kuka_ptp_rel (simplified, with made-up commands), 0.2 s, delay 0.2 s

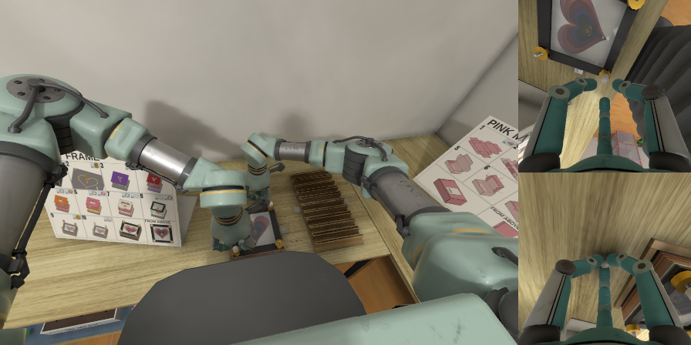R joints 68 19 -91 77 -137 92 48, 533 -84 18, 0 0 -100, -96 26 0, 9, tips 0 -11 146, 11 6 146, -12 7 146. L joints 97 9 -118 125 -122 76 -35, 326 12 128, 0 0 -100, -64 -77 0, 28, tips 0 22 146, 19 -11 147, -19 -11 147. Torso joints 387. Base. Camera 103 -14 668, 63 -11 -77, -17 -98 0

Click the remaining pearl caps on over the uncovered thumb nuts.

R: PTP_REL {A1 3.68, A2 1.18, A3 0.21, A4 3.83, A5 1.33, A6 3.50, A7 0.47}
R: GRIP(0.0)
L: PTP_REL {A1 0.42, A2 -0.14, A3 -0.25, A4 0.08, A5 0.39, A6 -0.50, A7 -2.23}
